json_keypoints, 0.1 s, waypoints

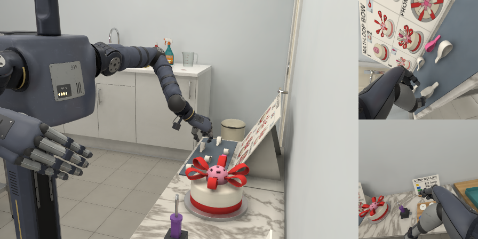R 480 -342 320, 7 76 -64, 100 -9 0, 96, tips 15 -12 123, 21 106 124, 4 106 125, -13 107 122, -28 104 102. L 371 501 52, -15 48 -87, -96 -29 0, 18, tips 15 -24 124, 15 -70 125, 6 -44 74, -10 -40 66, -22 -39 59. Base. Camera 928 -715 545, -47 84 -29, 87 49 2
{"right": {"points": [471.5, -433.7, 397.5, 422.2, -336.8, 320.4, 537.7, -347.5, 320.4], "thumb": [15.0, -12.1, 123.0], "index": [21.1, 105.7, 124.2], "middle": [4.0, 106.4, 125.3], "ring": [-12.5, 106.7, 121.6], "little": [-28.1, 104.4, 102.2]}, "left": {"points": [388.8, 444.0, 155.7, 353.2, 495.7, 51.7, 389.2, 506.6, 51.6], "thumb": [15.1, -24.0, 124.2], "index": [15.0, -69.6, 125.2], "middle": [6.0, -43.7, 74.1], "ring": [-9.6, -40.1, 65.8], "little": [-21.7, -38.7, 59.4]}, "base": [0.0, 0.0, 0.000]}

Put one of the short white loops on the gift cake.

{"right": {"points": [472.1, -433.1, 398.3, 422.1, -336.3, 321.6, 537.5, -347.4, 320.0], "thumb": [14.9, -12.0, 123.1], "index": [21.1, 105.6, 124.3], "middle": [3.9, 106.3, 125.3], "ring": [-12.6, 106.7, 121.6]}, "left": {"points": [396.8, 457.7, 165.5, 364.2, 510.5, 61.5, 394.6, 519.5, 61.4], "thumb": [15.1, -25.0, 124.2], "index": [15.0, -68.6, 125.2], "middle": [6.0, -42.7, 74.1], "ring": [-10.6, -40.1, 65.8], "little": [-21.3, -38.8, 58.8]}, "base": [0.0, 0.1, 0.000]}
